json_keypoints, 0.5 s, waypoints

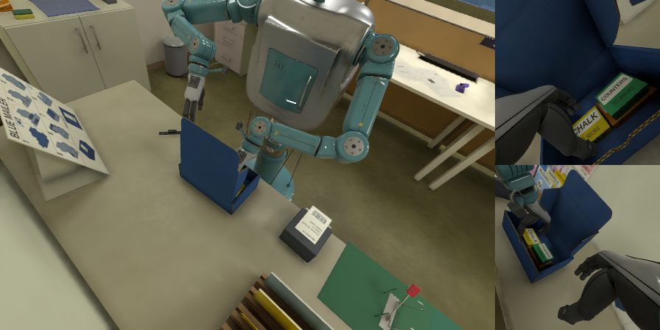R 406 -204 168, 1 0 -100, 95 33 1, 66, tips 15 6 124, 21 87 125, 4 87 125. L 479 34 50, 0 0 -100, -100 2 0, 67, tips 15 -5 125, 21 -88 125, 4 -88 125. Base. Camera 902 276 728, -58 -27 -77, -56 81 15
{"right": {"points": [405.3, -203.7, 288.5, 365.4, -217.5, 168.2, 446.9, -189.5, 168.8], "thumb": [15.0, 6.1, 124.3], "index": [21.3, 87.2, 125.4], "middle": [3.9, 87.5, 125.2]}, "left": {"points": [478.7, 34.8, 170.0, 435.2, 35.3, 49.9, 522.6, 33.5, 50.0], "thumb": [15.2, -5.2, 124.5], "index": [21.1, -87.7, 125.3], "middle": [3.6, -87.5, 125.1]}, "base": [0.0, 0.0, 0.000]}

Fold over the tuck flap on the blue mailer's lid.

{"right": {"points": [405.3, -203.6, 295.3, 365.2, -217.5, 175.1, 446.9, -189.4, 175.6], "thumb": [15.1, 5.6, 124.3], "index": [21.3, 87.9, 125.3], "middle": [4.0, 88.2, 125.2]}, "left": {"points": [467.3, 34.6, 255.1, 423.4, 35.2, 135.1, 511.2, 33.5, 135.1], "thumb": [14.9, -4.4, 124.5], "index": [21.0, -88.1, 125.3], "middle": [3.6, -87.8, 125.1]}, "base": [0.1, 0.0, 0.000]}
